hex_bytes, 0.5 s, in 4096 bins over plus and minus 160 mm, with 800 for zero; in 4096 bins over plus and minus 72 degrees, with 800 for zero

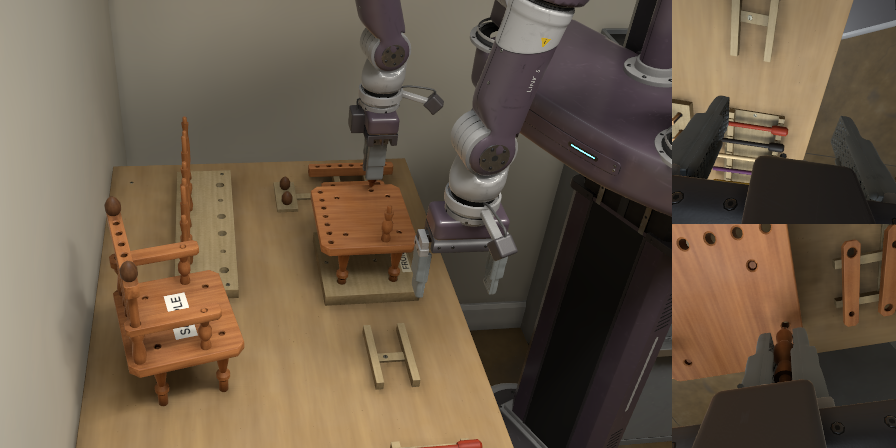R 107 756 1140, 0 100 0, -14 0 99, 16. L 203 722 818, -1 100 0, 99 1 13, 90. Base. Camera 925, 4 61 79, 100 -6 0

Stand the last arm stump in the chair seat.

7F181183B800800800FEC8008008008008008000AE800800800
